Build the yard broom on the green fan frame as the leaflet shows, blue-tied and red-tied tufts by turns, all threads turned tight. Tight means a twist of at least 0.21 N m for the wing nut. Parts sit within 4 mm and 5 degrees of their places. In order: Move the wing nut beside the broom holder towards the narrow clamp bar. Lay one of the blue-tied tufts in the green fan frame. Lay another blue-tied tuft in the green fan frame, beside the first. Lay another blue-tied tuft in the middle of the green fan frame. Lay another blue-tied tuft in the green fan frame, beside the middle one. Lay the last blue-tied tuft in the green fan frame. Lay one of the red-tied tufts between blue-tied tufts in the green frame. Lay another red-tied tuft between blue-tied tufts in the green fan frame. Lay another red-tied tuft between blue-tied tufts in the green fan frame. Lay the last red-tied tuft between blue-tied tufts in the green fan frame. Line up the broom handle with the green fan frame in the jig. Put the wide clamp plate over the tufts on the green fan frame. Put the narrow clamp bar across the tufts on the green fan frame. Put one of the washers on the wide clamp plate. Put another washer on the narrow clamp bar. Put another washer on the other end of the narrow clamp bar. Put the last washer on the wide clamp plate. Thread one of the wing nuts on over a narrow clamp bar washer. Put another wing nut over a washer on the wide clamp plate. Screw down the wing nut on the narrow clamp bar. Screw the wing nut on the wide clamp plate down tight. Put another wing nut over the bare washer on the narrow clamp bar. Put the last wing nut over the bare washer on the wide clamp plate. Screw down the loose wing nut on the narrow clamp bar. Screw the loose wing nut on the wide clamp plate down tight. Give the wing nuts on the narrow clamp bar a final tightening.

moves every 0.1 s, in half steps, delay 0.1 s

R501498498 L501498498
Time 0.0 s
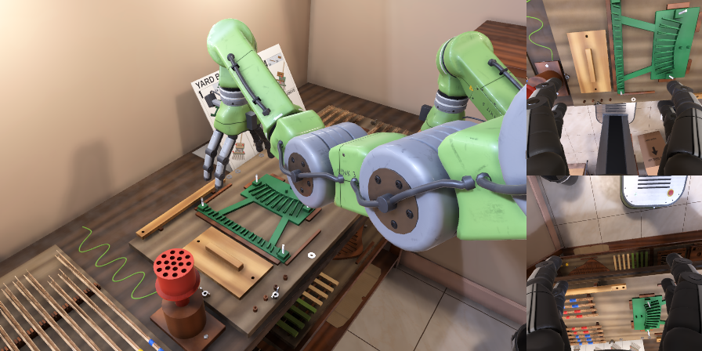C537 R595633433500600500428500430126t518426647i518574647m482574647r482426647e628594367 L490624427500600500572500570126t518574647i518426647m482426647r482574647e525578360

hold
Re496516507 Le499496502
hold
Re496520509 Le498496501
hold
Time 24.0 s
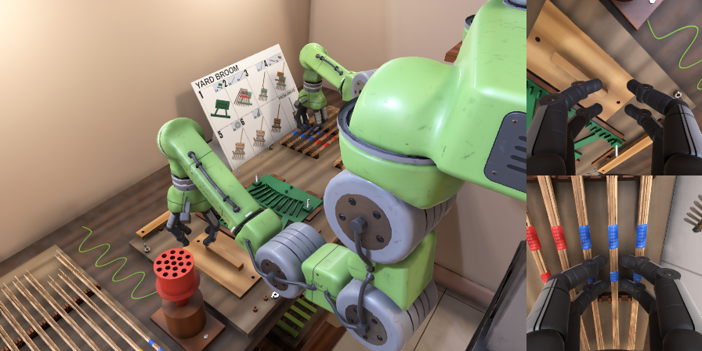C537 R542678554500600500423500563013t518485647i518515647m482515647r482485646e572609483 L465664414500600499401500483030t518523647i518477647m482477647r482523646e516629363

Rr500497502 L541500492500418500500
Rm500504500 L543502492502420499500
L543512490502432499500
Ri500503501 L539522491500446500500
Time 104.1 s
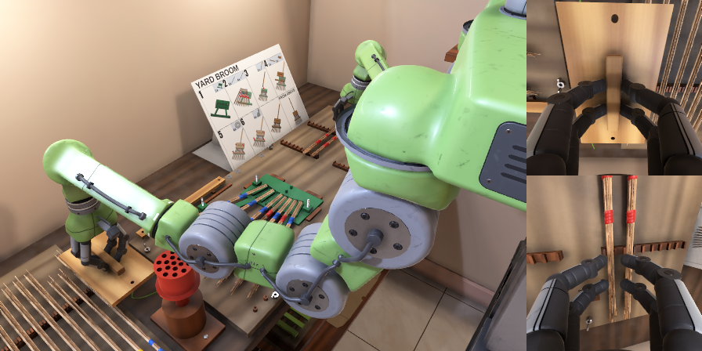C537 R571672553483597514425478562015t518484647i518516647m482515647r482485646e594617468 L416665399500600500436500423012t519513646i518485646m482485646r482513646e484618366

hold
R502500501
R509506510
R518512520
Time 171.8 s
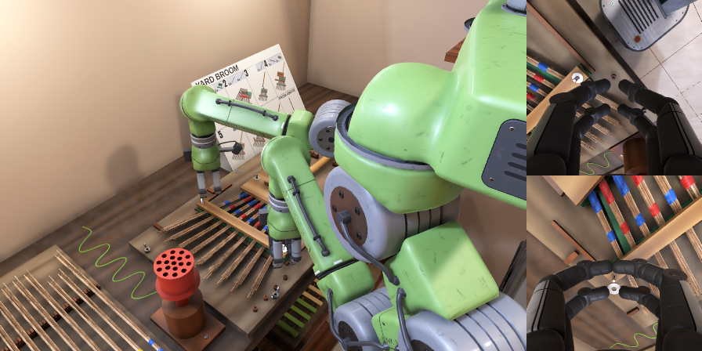C537 R466667458500600500518500402000t518492630i518505630m482513631r482486631e540608435 L511664397500600501517501402009t518512647i518487647m482488646r482513647e542630332

L499500490498478501500
L499500490498478501500
L499500490500480500500
L499498488500480500500
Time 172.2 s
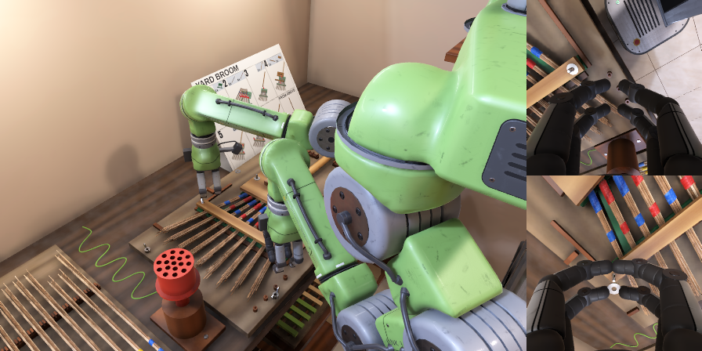C537 R466667458500600500518500402000t518492630i518505630m482513631r482486631e540608435 L511664395500600500531500405009t518512647i518487647m482488646r482513647e543629331

R502498499 L499498488500480500500
L500500487500480500500
L500500487500478500500
L499500488500478500500
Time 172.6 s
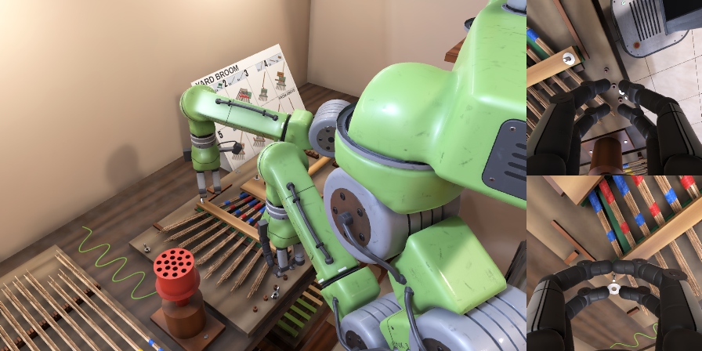C537 R466667458500600500518500402000t518492630i518505630m482513631r482486631e540608435 L510664393500600500545500411009t518512647i518487647m482488646r482513647e544629330

Rt500502499 L499500488500480500500
L499502488500480500500
L498504486498478501500
L498504486498480501500
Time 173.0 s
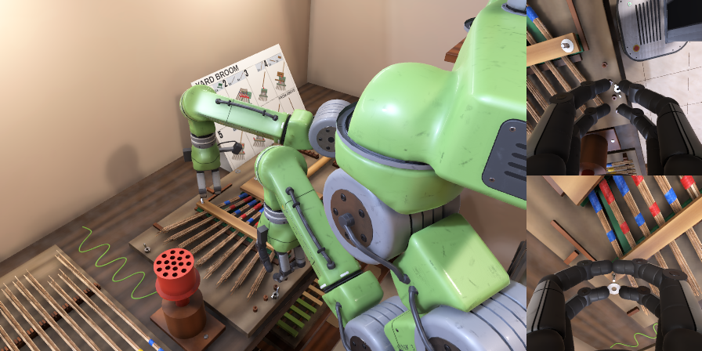C537 R466667458500600500518500402000t518492630i518505630m482513631r482486631e540608435 L509664390501600500560500420009t518512647i518487647m482488646r482513647e546630328

L500510485501488502500
L499518484
L499526488500498500500
L501530496
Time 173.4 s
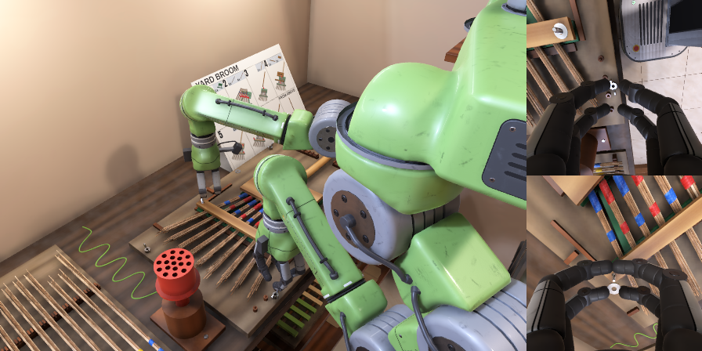C537 R466667458500600500518500402000t518492630i518505630m482513631r482486631e540608435 L509668387500600501565500424009t518512647i518487647m482488646r482513647e547633326

L502530499
L502526501
L502516501
Rt500501499
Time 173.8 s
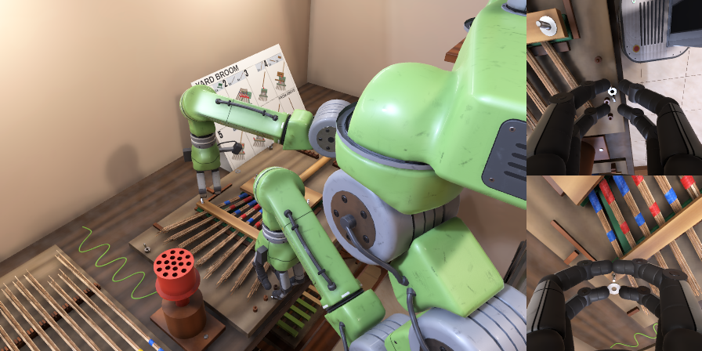C537 R466667458500600500518500402000t518492630i518505630m482513631r482486631e540608435 L509674387500600500565500424009t518512647i518487646m482488646r482513647e547638326

hold
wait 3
R502500501
hold
L504500501
